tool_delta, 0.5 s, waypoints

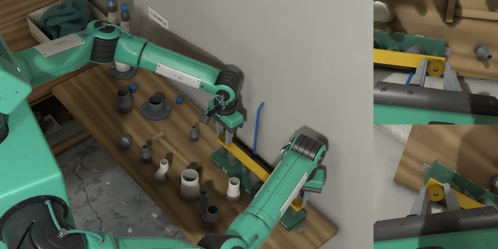R 289 1326 965, 0 100 1, -98 0 20, 31. L 99 1326 1203, 0 100 -1, -59 1 81, 31. Base. Camera 2190, -1 73 69, 100 1 0

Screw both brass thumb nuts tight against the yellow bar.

R498500500499500441517 L500500500500500440517 B500500500
